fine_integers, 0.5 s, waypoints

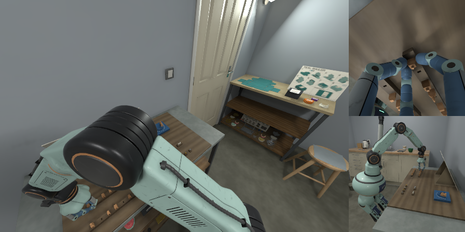R 390 336 39, 0 0 -100, 51 -86 0, 11, tips 0 -8 147, 21 12 147, -7 3 147. Base. Camera 41 154 650, 60 -51 -61, -64 -77 0
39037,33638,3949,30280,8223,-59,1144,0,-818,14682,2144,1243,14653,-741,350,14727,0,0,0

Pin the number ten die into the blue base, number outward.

39053,33628,4891,30279,8227,-50,0,0,-645,14646,2082,1223,14627,-488,301,14624,-14,11,0
